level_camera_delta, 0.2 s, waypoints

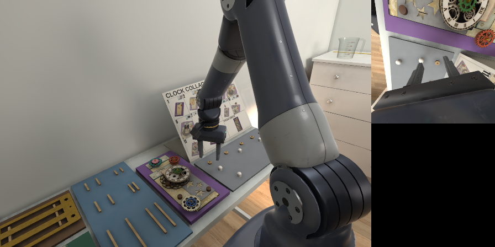R 56 468 640, -1 100 0, -94 -1 34, 52. Base. Camera 537, -3 46 89, 100 7 0

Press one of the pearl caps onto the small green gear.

R532508492500500499500 B500500500
